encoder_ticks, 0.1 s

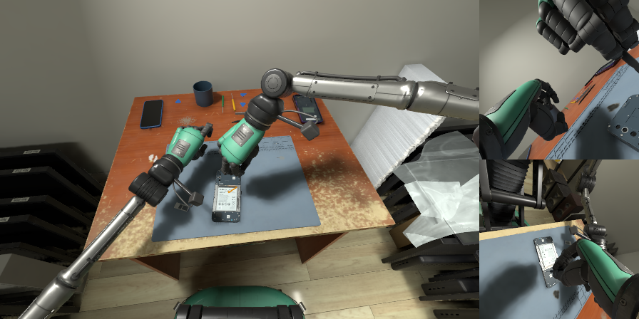R joints 94 32 -98 95 116 -65 -78, 428 -2 845, 11 0 -99, -64 76 -7, 0, tips 13 38 124, 21 48 122, 4 54 123, -9 33 67, -19 34 62. L joints 6 29 -24 111 -5 -8 22, 549 96 824, 73 -26 -63, -52 38 -76, 10, tips 17 -29 107, 18 -65 108, 6 -43 74, -10 -40 66, -21 -40 60. Torso joints 218. Base. Head 0 44. Camera 148 0 1259, 60 0 -80, 0 -100 0
3120,2410,932,3132,3370,1313,1166,0,13,38,124,21,48,122,4,54,123,-9,33,67,-19,34,62,2114,2381,1779,3308,1992,1954,2295,10,17,-29,107,18,-65,108,6,-43,74,-10,-40,66,-21,-40,60,218,0,0,2048,2050,2548

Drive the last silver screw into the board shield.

3118,2401,937,3120,3376,1293,1138,0,11,46,122,20,47,122,5,49,120,-9,33,67,-18,34,63,2114,2381,1779,3307,1993,1954,2296,10,17,-28,107,18,-65,108,6,-43,74,-10,-40,65,-21,-40,60,218,0,0,2048,2050,2547
